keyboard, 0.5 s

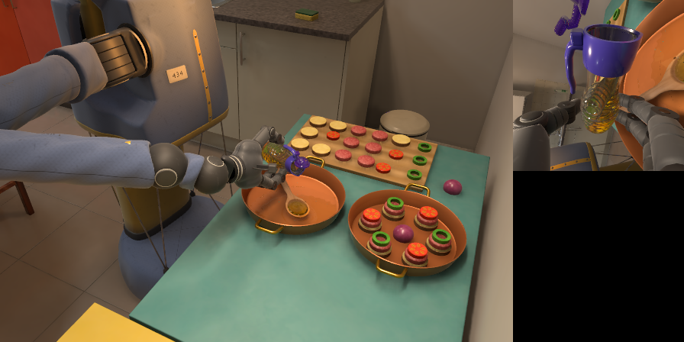R 51 625 929, 56 33 76, -4 93 -37, 51, tips 0 -36 176, 15 37 178, -15 37 178. Base. Camera 729, 0 59 81, 100 0 0

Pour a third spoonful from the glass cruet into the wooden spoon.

> x15
